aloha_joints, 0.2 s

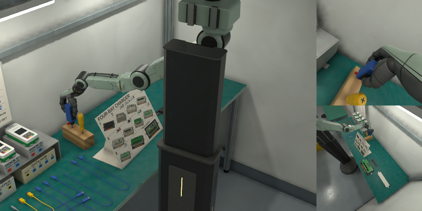R joints -94 47 35 -14 -47 24, 44 777 180, 1 0 -100, 23 97 0, 49, tips 20 22 149, 31 90 150, 8 91 150, -13 48 80. Torso joints 831. Base. Camera -1446 -547 1428, 75 39 -53, 47 -88 0
[-1.642, 0.820, 0.606, -0.253, -0.823, 0.415, 0.43, 0.020, 0.022, 0.149, 0.031, 0.090, 0.150, 0.008, 0.091, 0.150, -0.013, 0.048, 0.080, 0.831, 0.000, 0.000, 0.000]

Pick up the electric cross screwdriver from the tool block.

[-1.642, 0.819, 0.608, -0.252, -0.823, 0.415, 0.35, 0.020, 0.027, 0.149, 0.031, 0.084, 0.150, 0.008, 0.086, 0.150, -0.013, 0.048, 0.080, 0.831, 0.000, 0.000, 0.000]
